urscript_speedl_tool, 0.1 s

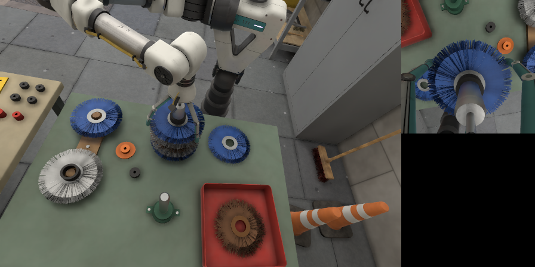R 23 606 421, 0 100 0, -68 0 73, 175, tips 0 -100 197, 90 52 195, -88 51 196. Base. Camera 782, 15 84 52, 99 -17 0

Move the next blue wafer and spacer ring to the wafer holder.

speedl(in_tool([0.000, 0.001, -0.019, 0.00, 0.00, 0.00]), a=5)
rq_move(0)
set_thumb([0.000, 0.000, 0.000])
set_index([0.000, 0.000, 0.000])
set_middle([0.000, 0.000, 0.000])
set_base([0.000, 0.000, 0.00])
